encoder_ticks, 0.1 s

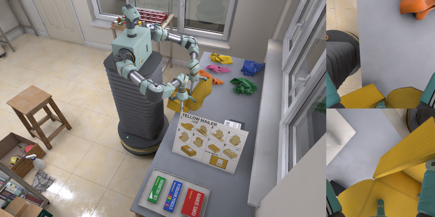R joints 91 34 -108 112 107 -94 0, 462 -168 888, 7 -11 -99, -30 95 -12, 142, tips 0 -105 130, 88 46 138, -91 53 132. L joints 68 29 -87 103 109 -128 -29, 460 176 828, 1 29 -96, 85 50 16, 142, tips 0 110 127, 94 -55 129, -105 -60 117. Torso joints 386. Base. Camera 752 -1171 2036, -27 61 -75, 93 37 -3
3085,2436,817,3322,3263,979,2050,142,0,-105,130,88,46,138,-91,53,132,2820,2377,1053,3220,3293,594,1719,142,0,110,127,94,-55,129,-105,-60,117,386,0,0,2048

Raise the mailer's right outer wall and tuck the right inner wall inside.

3071,2414,832,3288,3254,989,2009,142,0,-105,130,108,47,114,-96,55,128,2816,2398,1074,3183,3239,594,1683,142,0,110,127,95,-55,128,-102,-49,123,386,0,0,2048
